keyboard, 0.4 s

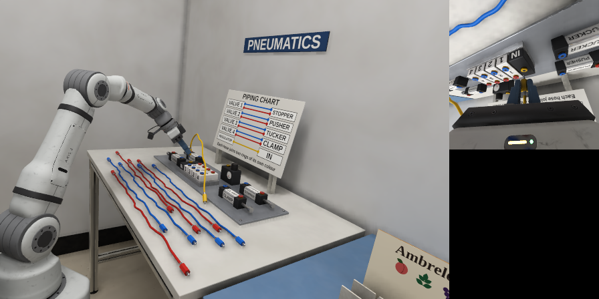R -123 315 1199, 63 76 14, -21 0 98, 13. Base. Camera 1240, 3 24 97, 99 -11 0

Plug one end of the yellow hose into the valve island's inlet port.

> d5 f6 w1 x13
